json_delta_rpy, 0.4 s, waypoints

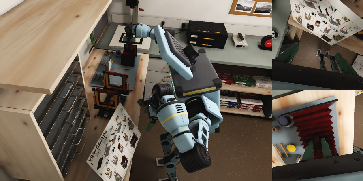R 393 -742 148, 0 0 -100, -99 17 0, 22. L 317 289 353, 26 0 -97, 0 -100 0, 110. Base. Camera 429 955 1175, -5 -73 -68, -100 4 3

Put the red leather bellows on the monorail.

{"right": {"position": {"x": -0.1, "y": 0.0, "z": 4.9}, "grip": 0.00}, "left": {"position": {"x": 0.0, "y": -0.1, "z": 0.4}}, "base": {"forward": 0.1, "left": -0.1, "turn_left": 0.0}}
